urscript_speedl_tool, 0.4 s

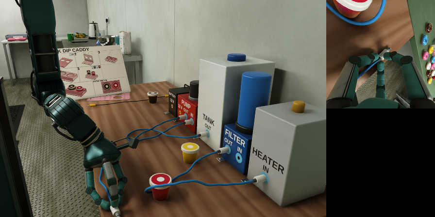R -125 431 516, 30 76 -57, -60 -32 -73, 15, tips 0 -14 152, 15 8 153, -13 8 152. Base. Camera 450, 0 35 94, 100 0 0

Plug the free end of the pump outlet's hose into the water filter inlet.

speedl(in_tool([-0.001, 0.001, 0.000, -0.01, 0.00, -0.01]), a=5)
rq_move(255)
set_thumb([0.000, 0.007, -0.003])
set_index([-0.005, -0.004, -0.005])
set_middle([0.008, -0.005, -0.004])
set_base([0.000, 0.000, 0.000])
